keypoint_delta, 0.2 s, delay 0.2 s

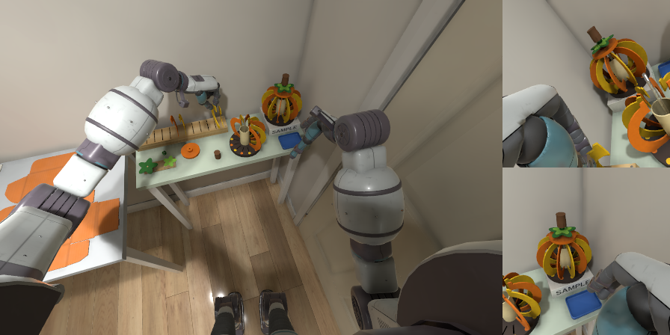R 164 546 433, -47 88 9, 41 12 91, 119, tips 21 -14 152, 30 130 154, 6 130 155. L -156 589 642, 5 98 18, -74 16 -65, 0, tips 21 -50 153, 25 -67 154, 9 -56 79. Base. Camera 758, 0 86 51, 100 0 0

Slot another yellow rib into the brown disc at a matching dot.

R500500500 L540503466487501489476500508t502484494i503516494m500500500 B500500500
